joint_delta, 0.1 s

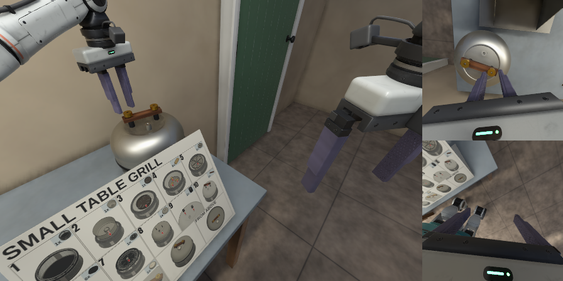R joints 131 48 -104 114 -59 95 -131, 370 -201 312, 0 0 -100, 26 -97 0, 128. L joints 103 28 -83 41 88 -107 -100, 608 319 290, 0 0 -100, -92 40 0, 35. Torso joints 331. Base. Camera 155 8 551, 77 8 -63, 10 -99 0

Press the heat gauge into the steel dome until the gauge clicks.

R500499500500500500501500 L522549512549501466502515 B500500500
